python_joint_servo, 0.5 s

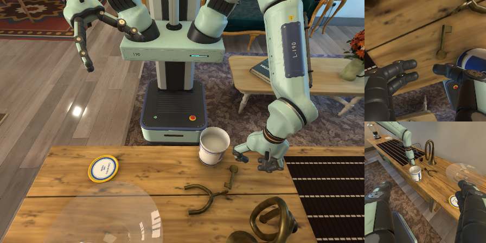R joints 6 -3 -7 143 68 39 -48, 485 -162 355, 57 64 -52, 71 -70 -10, 152, tips 0 -92 177, 15 90 178, -15 90 178. L joints -8 60 -29 72 -8 57 47, 711 306 60, 0 0 -100, -28 -96 0, 32, tips 0 28 159, 15 -26 160, -15 -26 160. Torso joints 377. Camera 994 43 653, -62 1 -79, -1 100 2
right.servo_j([0.108, -0.060, -0.121, 2.489, 1.178, 0.675, -0.830])
right.gripper.move(0.152)
right.move_thumb(0.000, -0.092, 0.177)
right.move_index(0.015, 0.090, 0.178)
right.move_middle(-0.015, 0.090, 0.178)
left.servo_j([-0.140, 1.048, -0.510, 1.260, -0.146, 0.995, 0.827])
left.gripper.move(0.032)
left.move_thumb(0.000, 0.028, 0.159)
left.move_index(0.015, -0.026, 0.160)
left.move_middle(-0.015, -0.026, 0.160)
torso.move(0.377)

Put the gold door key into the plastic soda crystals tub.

left.servo_j([-0.137, 1.096, -0.508, 1.165, -0.156, 1.056, 0.827])
left.gripper.move(0.022)
left.move_thumb(0.000, 0.023, 0.159)
left.move_index(0.015, -0.021, 0.160)
left.move_middle(-0.015, -0.021, 0.160)
